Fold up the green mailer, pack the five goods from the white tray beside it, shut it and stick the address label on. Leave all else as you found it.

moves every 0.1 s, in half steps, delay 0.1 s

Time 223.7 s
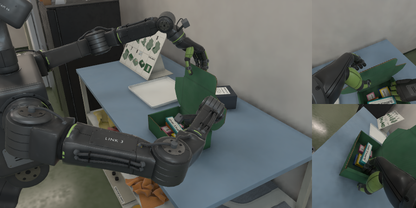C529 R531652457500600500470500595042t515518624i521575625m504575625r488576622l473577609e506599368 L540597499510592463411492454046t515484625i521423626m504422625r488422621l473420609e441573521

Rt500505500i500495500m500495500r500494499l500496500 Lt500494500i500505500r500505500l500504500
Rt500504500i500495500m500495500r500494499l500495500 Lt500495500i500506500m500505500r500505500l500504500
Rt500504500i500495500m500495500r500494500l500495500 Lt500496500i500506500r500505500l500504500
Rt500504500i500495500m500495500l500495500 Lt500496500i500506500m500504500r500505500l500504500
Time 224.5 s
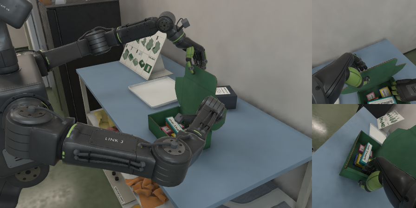C529 R531652457500600500470500595020t515528624i521562625m504563625r488563622l473566609e506599368 L540597499510592463411492454022t515472625i521437626m504433625r488434621l473430609e441573521

Rt500505500i500495500m500495500r500499500l500495500 Lt500495500i500506500m500504500r500505500l500505500
Rt500505500i500495500m500495500l500494500 Lt500495500i500506500m500504500r500505500l500505500
Rt499500500i500495500m500495500l500500499 Lt500495500i500506500m500505500r500505500l500506500
Ri500495500m500499500l500501499 Lt500495499i500506499m500505500r500505500l500506500
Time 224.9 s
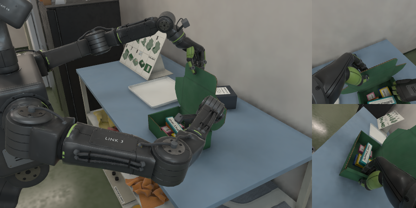C529 R531651457500600500470500595010t515532625i521556626m504558626r488560622l472561610e506599368 L540597499510592463411492454010t515466625i521444626m504438625r488440622l472436609e441573521

Rt500506498i500498499m500498499r500499500l500498499 Lt500495499m500505500r500505500l500506500
Rt501513496i499496498m500497498r500498499l500500501 Lt500499500i500502500m500505500r500505500l500506500
Rt502519494i499494496m500495497r500497499l500500501 Lm500505500r500505500l500505500
Rt502520494i499492497l500499500 Lm500505500
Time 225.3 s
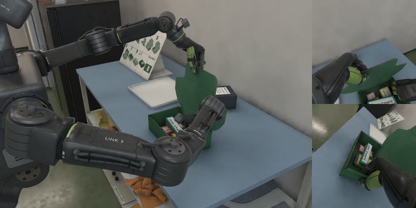C529 R531651457500600500470500595008t515533624i521554625m504557626r488560622l472561609e506599368 L540597499510592463411492454002t515463625i521447626m504444625r488446622l472444610e441573521

Rt502518494m501494498l500497499 Lt500495499i499504499m500500499r500501500l500505500
Lt501488496i499507497m500500499r500502499
Lt502482493i499510496m500501498
Lt502481493m500503499r500503499l501502499
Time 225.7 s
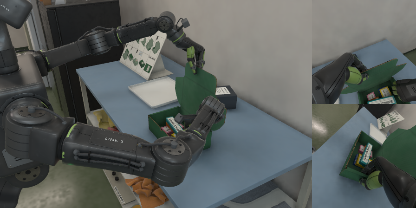C529 R531652457500600500470500595006t515534624i521553625m504556626r487560622l472561609e506599368 L540597499510592463411492454000t515463625i521449626m504447625r488448622l472449610e441573521

Li499510496l501503499
hold
R497498501 L496498500501498498500l501502499
R497502501 L490498497507498486500r501503499
R497504501 L483498494514498473500
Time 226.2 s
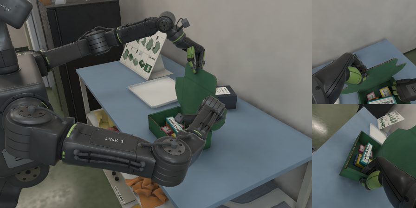C529 R531652457500600500470500595006t515534624i521553625m504556626r487560622l472561609e506599368 L540597499511592463411492455000t515462624i521449626m504448624r487448622l472449610e440573521

R497504501 L478498491516500468500
L478500491517500466500e461514541
L478500491515500465500
L476502490515500465500
